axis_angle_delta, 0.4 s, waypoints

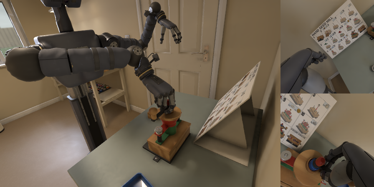R 615 66 199, 0 0 -100, 100 6 0, 10, tips 15 34 124, 24 59 126, 7 59 125, -9 40 62, -21 39 55. L 362 473 380, 0 0 -100, -100 0 0, 96, tips 15 12 123, 21 -106 124, 4 -106 125, -13 -107 122, -28 -104 102. Camera 884 -278 483, -68 59 -43, 70 70 -13

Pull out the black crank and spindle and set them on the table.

right position: -0.1 0.0 0.8; gripper: 0.0; thumb: 0.1 0.9 -0.2; index: -0.1 -0.5 -0.1; middle: -0.1 -0.4 -0.1; ring: 0.0 0.1 -0.4; little: 0.0 0.1 -0.3
left position: 0.0 0.0 0.0
